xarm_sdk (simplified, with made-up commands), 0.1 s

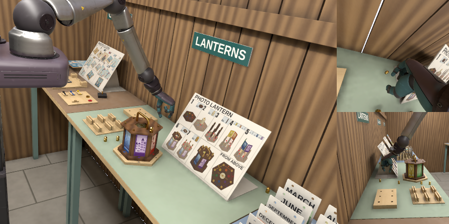R 663 142 109, 4 -2 -100, 93 -36 5, 17, tips 15 24 124, 15 69 125, 6 44 74, -10 40 66, -21 39 60. Base. Camera -32 -948 646, 51 78 -37, 86 -49 16
arm.set_servo_cartesian([662.6, 142.1, 108.5, 177.3, 0.3, 68.7])
arm.set_gripper_position(152)
arm.move_thumb(14.8, 24.3, 124.5)
arm.move_index(15.2, 69.2, 125.4)
arm.move_middle(6.3, 43.6, 74.0)
arm.move_ring(-9.6, 39.8, 65.8)
arm.move_little(-21.3, 39.4, 59.7)
base.move(0.0, 0.0, 0.0)

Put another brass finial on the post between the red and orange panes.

arm.set_servo_cartesian([712.0, 117.0, 76.9, 176.7, 0.0, 68.7])
arm.set_gripper_position(151)
arm.move_thumb(14.8, 24.4, 124.5)
arm.move_index(14.8, 68.9, 125.4)
arm.move_middle(6.3, 43.7, 73.8)
arm.move_ring(-9.6, 39.8, 65.9)
arm.move_little(-21.2, 39.3, 59.7)
base.move(0.0, -0.1, 0.0)
